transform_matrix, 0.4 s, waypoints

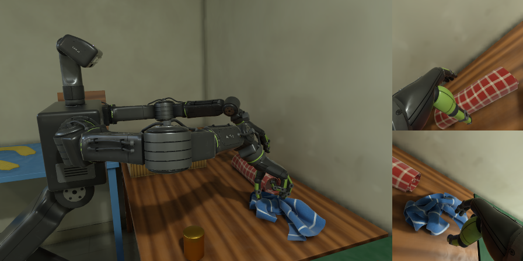R 582 -316 93, 1 1 -100, 98 -21 1, 58, tips 15 10 125, 24 83 125, 7 83 125, -10 40 66, -21 39 60. L 698 -15 128, -1 -1 -100, -100 6 0, 96, tips 15 12 123, 21 -105 124, 4 -106 126, -13 -107 122, -28 -104 102. Base. Camera 135 -969 488, 29 93 -24, 95 -31 -2
right matrix: 0.215 0.977 0.008 0.582 0.977 -0.215 0.005 -0.316 0.007 0.007 -1.000 0.093; gripper: 0.058; thumb: 0.015 0.010 0.125; index: 0.024 0.083 0.125; middle: 0.007 0.083 0.125; ring: -0.010 0.040 0.066; little: -0.021 0.039 0.060
left matrix: -0.059 -0.998 -0.005 0.698 -0.998 0.059 -0.010 -0.015 0.010 0.005 -1.000 0.128; gripper: 0.096; thumb: 0.015 0.012 0.123; index: 0.021 -0.105 0.124; middle: 0.004 -0.106 0.126; ring: -0.013 -0.107 0.122; little: -0.028 -0.104 0.102
base: 0.000 0.000 0.000

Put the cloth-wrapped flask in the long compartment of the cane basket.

right matrix: 0.215 0.977 0.008 0.582 0.977 -0.215 0.005 -0.316 0.007 0.007 -1.000 0.092; gripper: 0.059; middle: 0.007 0.084 0.125
left matrix: -0.056 -0.998 -0.005 0.699 -0.998 0.056 -0.009 -0.015 0.009 0.004 -1.000 0.074; ring: -0.013 -0.106 0.122; little: -0.028 -0.104 0.103
